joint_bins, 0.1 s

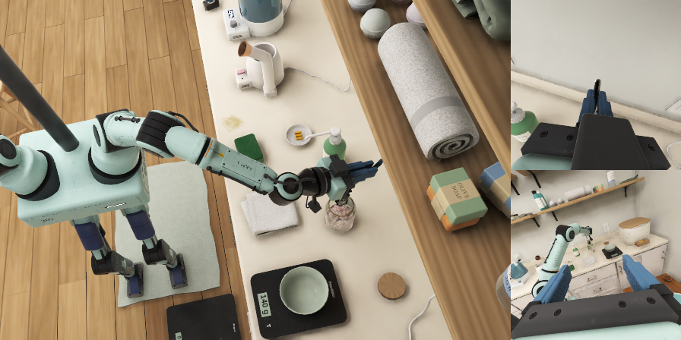R joints -3 -16 -8 115 60 79 83, 277 -92 414, 16 97 -18, 98 -18 -10, 94. L joints 16 33 -49 73 -78 37 112, 278 788 231, -17 94 -28, 98 18 0, 9. Torso joints 333. Camera 842 506 1258, -52 1 -85, 19 98 -10

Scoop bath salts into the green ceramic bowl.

128 128 128 128 128 128 128 255 128 128 128 128 128 128 128 0 128
